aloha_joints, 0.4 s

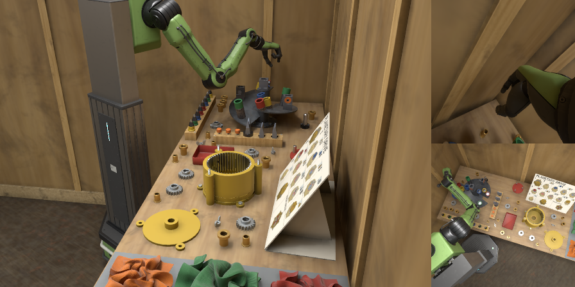R joints 22 22 105 -74 23, 619 -329 236, 31 -14 -94, 87 -35 34, 19, tips 13 23 124, 18 71 126, 6 44 74, -10 40 65. Torso joints 760. Base. Camera -1072 -1515 782, 65 62 -44, 68 -73 -2
[0.382, 0.382, 1.828, -1.285, 0.409, 0.20, 0.013, 0.023, 0.124, 0.018, 0.071, 0.126, 0.006, 0.044, 0.074, -0.010, 0.040, 0.065, 0.760, 0.000, 0.000, 0.000]

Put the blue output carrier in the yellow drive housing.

[0.299, 0.276, 1.730, -1.219, 0.347, 0.18, 0.014, 0.025, 0.124, 0.016, 0.069, 0.126, 0.006, 0.044, 0.074, -0.010, 0.040, 0.065, 0.760, 0.000, 0.000, 0.000]
